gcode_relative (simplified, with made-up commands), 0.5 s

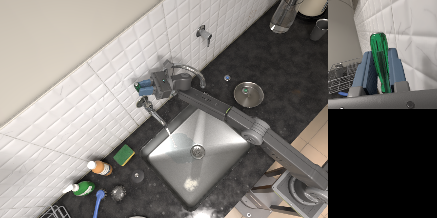R 686 235 1245, 36 86 36, 92 -38 0, 18. Camera 290 356 1914, 37 -17 -91, -67 -73 -14

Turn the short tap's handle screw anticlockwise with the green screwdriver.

G91 G1 X-4.1 Y-0.6 Z20.0 A1.1 B-1.3 C-11.4 S0.4
